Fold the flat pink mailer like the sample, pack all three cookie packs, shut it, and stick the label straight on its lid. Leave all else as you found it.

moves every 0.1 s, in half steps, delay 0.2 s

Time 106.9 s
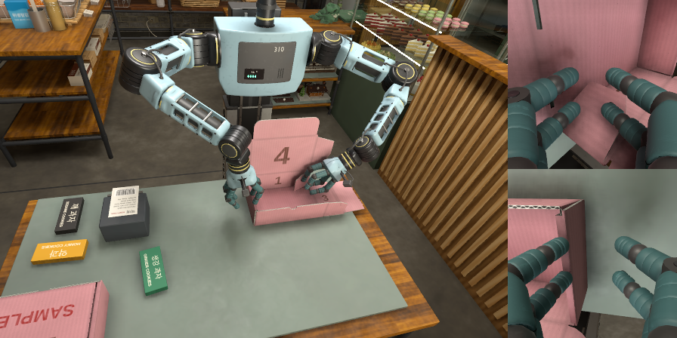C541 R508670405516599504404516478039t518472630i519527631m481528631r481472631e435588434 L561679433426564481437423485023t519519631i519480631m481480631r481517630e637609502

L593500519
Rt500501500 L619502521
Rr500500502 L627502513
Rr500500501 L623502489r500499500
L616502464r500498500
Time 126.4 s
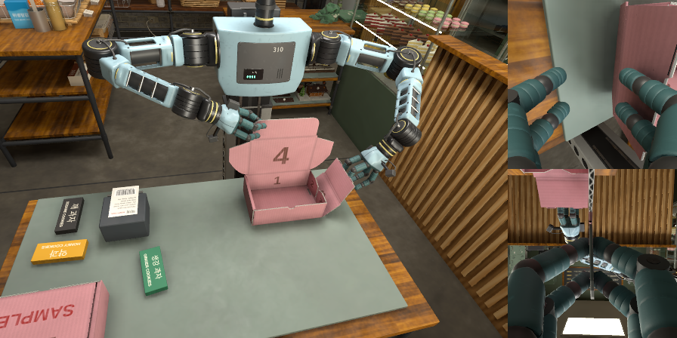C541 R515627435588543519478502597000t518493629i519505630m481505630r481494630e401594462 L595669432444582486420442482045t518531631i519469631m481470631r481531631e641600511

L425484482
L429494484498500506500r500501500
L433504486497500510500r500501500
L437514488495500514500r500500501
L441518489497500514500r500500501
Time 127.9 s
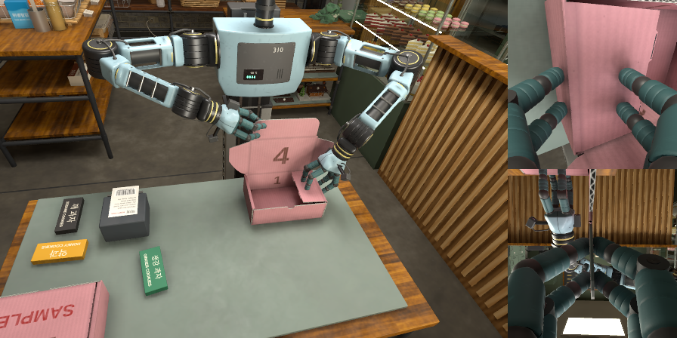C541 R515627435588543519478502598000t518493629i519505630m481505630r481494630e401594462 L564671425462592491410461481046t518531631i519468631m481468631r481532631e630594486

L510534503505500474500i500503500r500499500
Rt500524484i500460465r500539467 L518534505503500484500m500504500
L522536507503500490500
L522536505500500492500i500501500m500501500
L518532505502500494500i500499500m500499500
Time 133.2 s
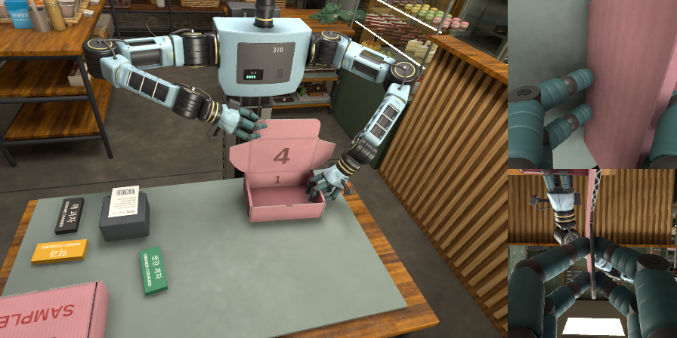C541 R515627435588543519478502598000t519493629i519505630m481505630r481494630e401594462 L569686426451587488415450482019t518528630i519493628m481493627r481527630e632604490

R508502498514498507500e509488484
R508504492528498508500e520486473
R509506488538498508500 L498510504
R507508488544500508500
R509510488547500511500
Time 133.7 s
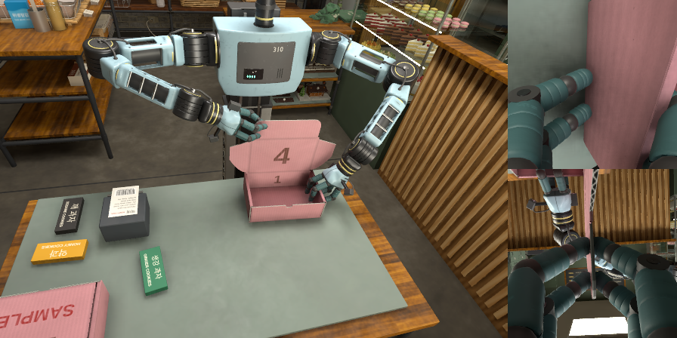C541 R516627434588542524478492597000t519493629i519505630m481506630r481494630e402593460 L569686426451586488416449482020t518528630i519492628m481492628r481527630e632604490

R509512488547500511500
R509514488547498511500
R509516488549498511500
R509518490549498511500
R506520492549500511500t500524486m500460465r500538469 L498510502
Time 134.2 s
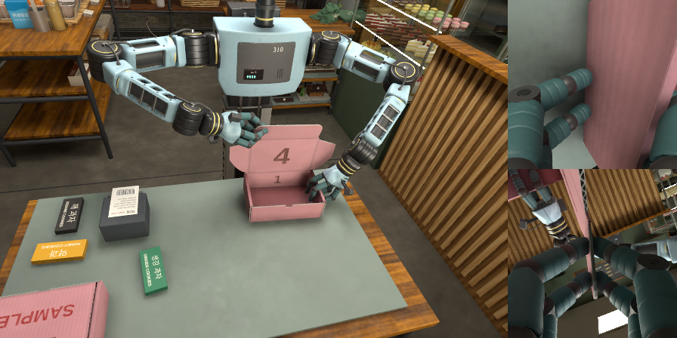C541 R516627431585536537479459589000t519493629i519505630m481506631r481494630e407592454 L569686426451586488416449482020t518528630i519492628m481491628r481527630e632604490

R506522494549500511500t500525483i500461466m500460466r500539467
R506524494549498511500 Li500502499m500499501
R506526494549498511500
R506526494547498511500e534508472
R506526496547498511500
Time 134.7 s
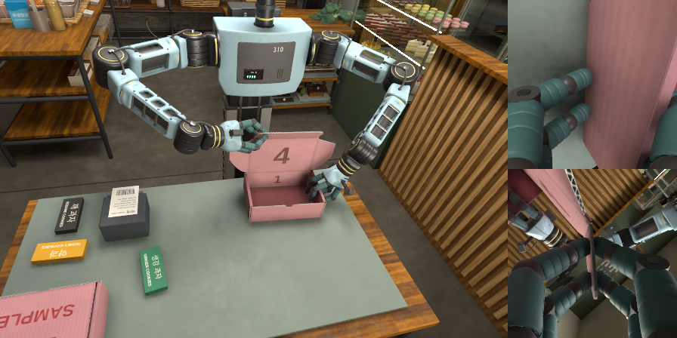C541 R516629429584525549481430568000t518493629i519505631m481506631r481494630e412594448 L569686426451586488416449482020t518528630i519493628m481491629r481527630e632604490

R506528498547498511500
R506528498547498511500
R506528498547498511500
R506528500547498511500
R506528502545498511500
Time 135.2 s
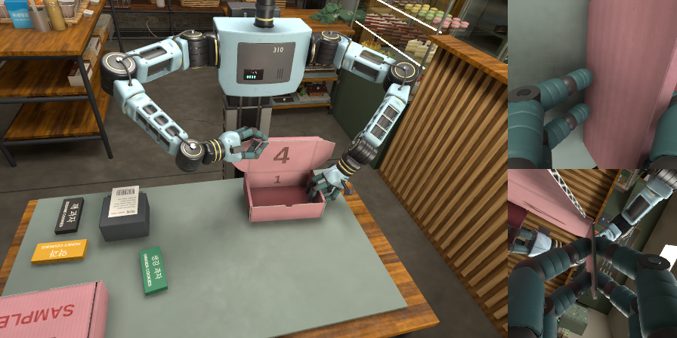C541 R517632428582511556486409539000t519494628i519506631m481506631r481494630e418596444 L569686426451586488416449482019t518528630i519493628m481491629r481527630e632604490

R506528504545498511500
R504528504546498509500
R504528506546498509500
R504526506546498509500
R504526508545498511500
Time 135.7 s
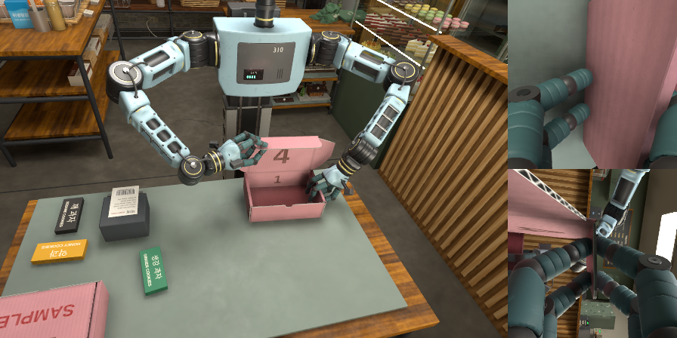C541 R517635428582495557491401505000t519495628i519507631m481506631r481494630e421601441 L569686426450586488416449482019t518528630i519493628m481490629r481527630e632604490

R504526508546498509500e516520493
R503524510546498509500
R503522510540498508500
R504520508530496506500
R504514506518498503500
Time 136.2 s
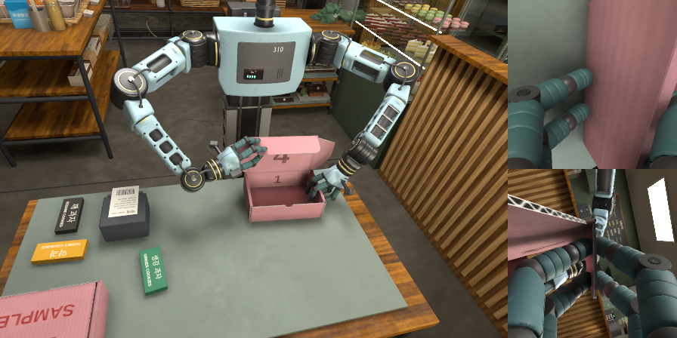C541 R517639428583481553496404471000t519495628i519507631m481506631r481494630e423605440 L569686426450586488416449482019t518528630i519493628m481490629r481527630e632604490

R504512504508498502500
hold
hold
hold
R504504502486498499500t500512493i500476486m500477486r500522487 L498508502500500496500m500501501r501498500
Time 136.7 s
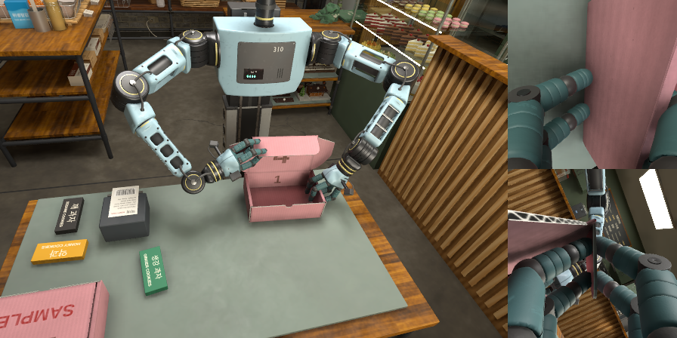C541 R517640429583476550498409460000t519495628i519507631m481506631r481494630e424607440 L569686426450586488416449482019t518528630i519493628m481490629r481527630e632604490

R502498500474498499500t499500500i500499500m500501500r500501500 L496506502501502490500r501498500
R500488498456498500500t500498500i500502500m500502500r500498500 L496504502503504482500r501498500
R500480496442500499500t500495501i500503500m500503500r500496500 L494502500505506474500i500502499r501498500
R498472496432500498500t500488501i500511499m500511499r500488500 L492500500506506470500r501498500e471466454
R494470496428500496500t500480502i500521498m500521499r500480500e479456511 L492496500506506468500r501499500e469464452
R482468491430500496500m500522498e475456515 L494494500504506470500t500496500i500503500m500506498r500495499e468470458
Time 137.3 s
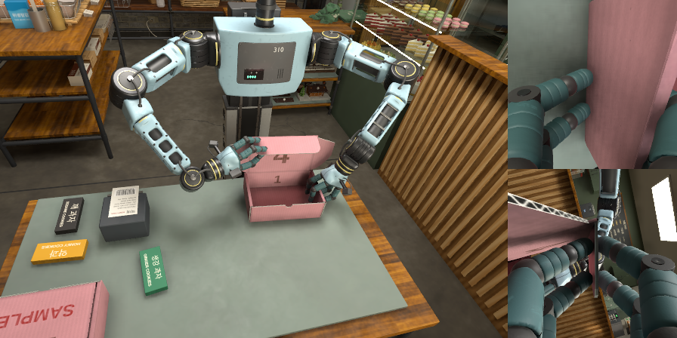C541 R516638428583487554498402479002t519493628i519511632m481510631r481492630e422604441 L569686426458590490411457483018t518527630i519493628m481491630r481526630e631602488

R469468484434500496500t500490501i500510499m500518498r500489500 L496494500504504472500t500496500i500504500m500507498r500494499
R453468475446500495500t500496501m500505500 Lt500495500i500506499m500508497r500493499
R451474473462500496500i500499501m500497501r500498501 L498498502t500495499i500507498m500509497r500492498
R467484482480500497500m500494501 Lt500494499i500508498m500509497r500492498
L500498502500502498500t500494499i500508498m500509497r500491498
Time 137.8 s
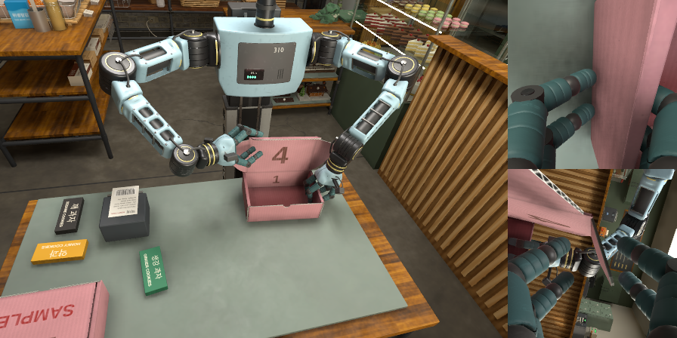C541 R512632425583512554495404528040t519473631i519529630m481534630r481473631e416596445 L568686425477597495404476485010t518523630i519496628m481496628r481521629e625596480

hold
hold
R496496500498500500500 L500498504502500500500r500491497
R490494495494500500500
R484492491492500500500 L500498504
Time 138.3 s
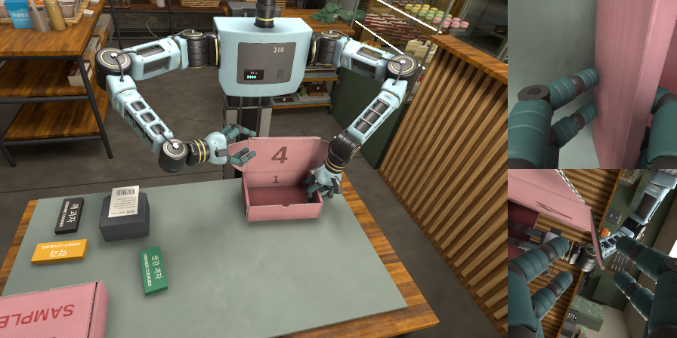C541 R508631422583515553494407536040t519472631i519528631m481529631r481472631e414595447 L568686425478597495404478486005t518521630i519499628m481498629r481520630e624595479

R481492489490500499500
hold
R492496498
hold
hold
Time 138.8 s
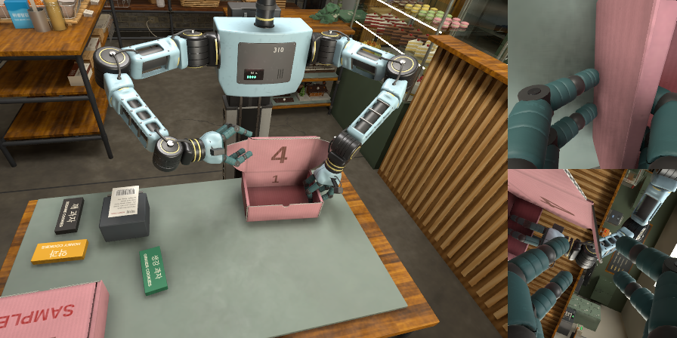C541 R505629420584518552494409541040t519472631i519528631m481528631r481472631e413594448 L568685426478598496404478485005t518520630i519499629m481498629r481520630e624595479

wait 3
R504498504 L498498504
hold
hold
L500498502
hold
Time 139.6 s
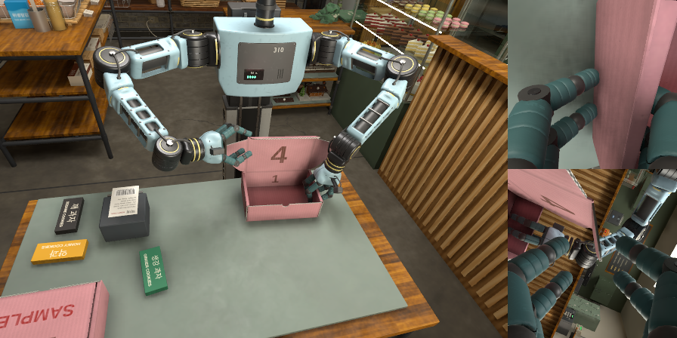C541 R505629420584518552494409541040t519472631i519528631m481528631r481472631e413594448 L568685426478598496404478485005t518520630i519499629m481498629r481520630e624595479

hold
B500497500
B500487500
L498498502502500500500 B500473500
Li500507496 B500460501
L488496499 B500451501
B500444500
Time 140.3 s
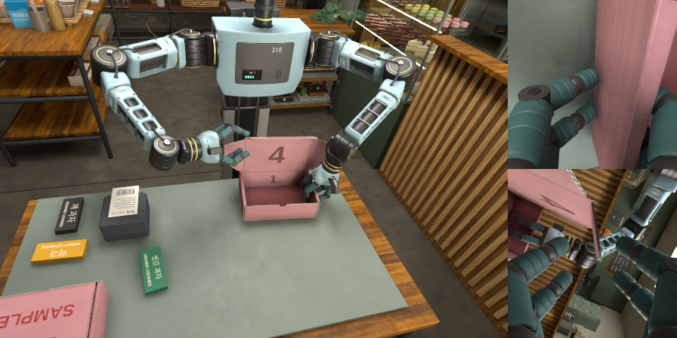C541 R502629420583518552494409541040t519472631i519528631m481528631r481472631e407594447 L564685425477597496404477485005t518521630i519499629m481498629r481520630e619595478

B500442500
B500444501
B500450501
B501459500
B501471500
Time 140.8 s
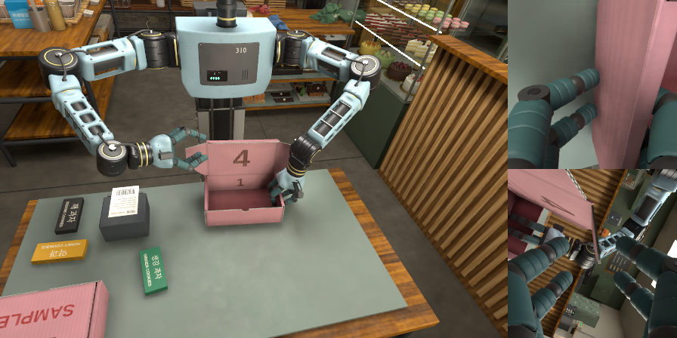C541 R472629412583518552493409541040t519472631i519528631m481528631r481472631e380594440 L535685418478598497404478485005t518521630i519499628m481498629r481520630e591595471

B500485500
hold
hold
hold
hold
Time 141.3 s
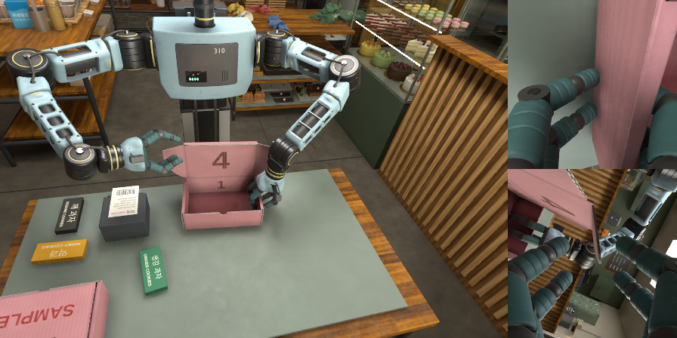C541 R459629409583518552493409541040t519472631i519528631m481528631r481472631e367594436 L522685414478598497404478485005t518521630i519499628m481498629r481520630e579595469

hold
hold
hold
hold
hold
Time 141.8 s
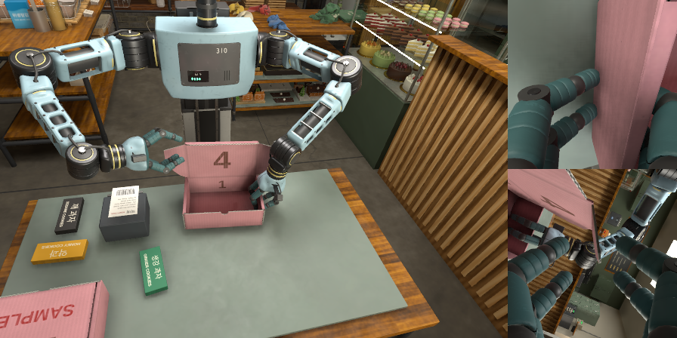C541 R459629409583518552494409541040t519472631i519528631m481528631r481472631e367594436 L522685415478598497404478485005t518521630i519499628m481498629r481520630e579595468

hold
hold
R495512490493502512500t500493500i500506500m500506501r500493500
R491526475487502525500t500482500i500518500m500518501r500482500
R484546457476504543500m500517500
R481562445469506556500
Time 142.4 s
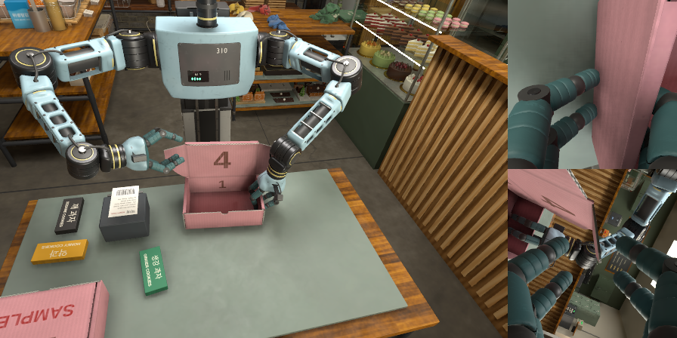C541 R459630409583519552495409542042t519471631i519529631m481529631r481471631e367594436 L523685415478598497404478485005t518521630i519499628m481498629r481520630e579595468

R478572435462508564500
R478576431460508568500
R478576429458508570500
R478576429458508570500e550474471
R478578431460508570500e556480469 Lm500509495r500492498
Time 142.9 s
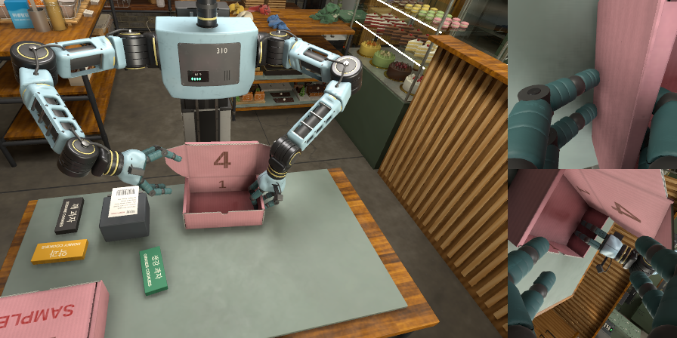C541 R455644397570559541529425559075t519454631i519546631m481546631r481455631e372588433 L523685415478598497404478485005t518521630i519499628m481498629r481520630e579595468

R478578431460508570500e562494465
R480578431460508568500e570498464
R482578431462512564500e576506464
R488576431469522556500e580520464
R492572429475534545500e582538465
